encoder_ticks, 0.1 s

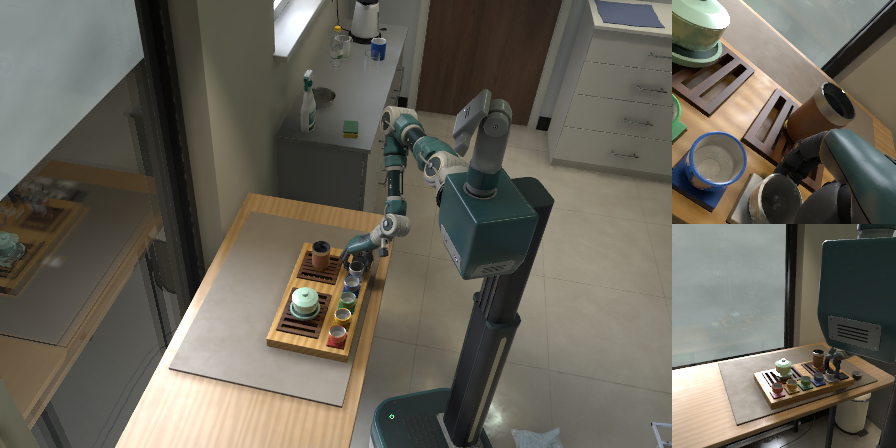R joints 33 85 -107 132 -20 -65 126, 242 -319 87, 1 -1 -100, 90 -44 1, 41, tips 15 19 124, 24 76 125, 6 75 125, -10 43 56, -22 42 50. Torso joints 813. Base. Camera 703 1066 1538, -20 -73 -66, -97 23 4
2420,3012,829,3548,1823,1305,3484,41,15,19,124,24,76,125,6,75,125,-10,43,56,-22,42,50,813,0,0,2048

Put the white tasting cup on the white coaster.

2420,3010,829,3546,1823,1305,3484,42,15,19,124,24,76,125,6,76,125,-10,43,56,-22,42,50,813,0,0,2048
